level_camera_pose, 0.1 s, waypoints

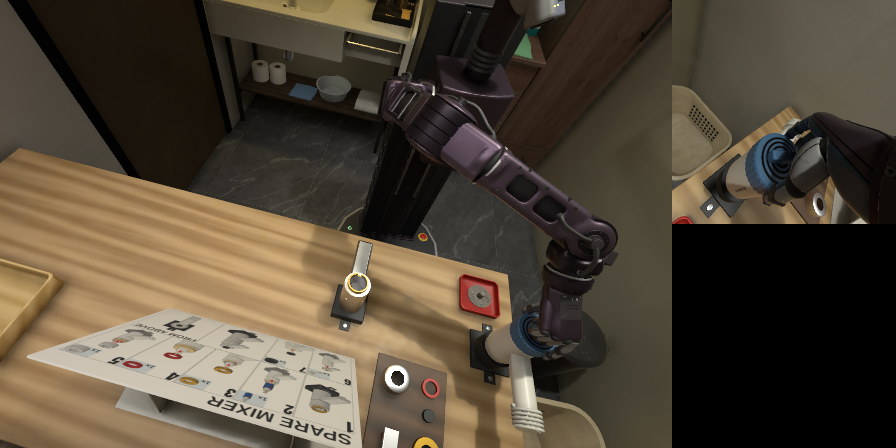R 414 518 140, 1 100 0, -1 0 -100, 45, tips 6 1 104, 15 77 106, 5 38 53, -8 36 47, -18 35 43. Base. Camera 693, 8 82 56, 100 -10 0
R604630285501600500499500400045t500500500i500500500m500500500r500500500l500500500 B500500500

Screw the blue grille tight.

R604630285501600500497500400052t501493499i499507499m500500501r500499500l501499501 B500501501
